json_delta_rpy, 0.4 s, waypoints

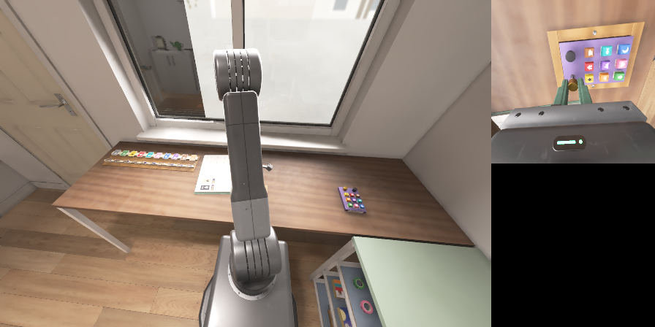R 451 36 59, 0 0 -100, -100 0 0, 18. Base. Camera -87 9 739, 71 7 -70, 10 -100 0

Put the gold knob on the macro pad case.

{"arm": {"position": {"x": -0.3, "y": -1.2, "z": -1.4}, "rotation": {"roll": 0.2, "pitch": 0.0, "yaw": 0.0}, "grip": 0.00}, "base": {"forward": 0.0, "left": -0.1, "turn_left": 0.0}}
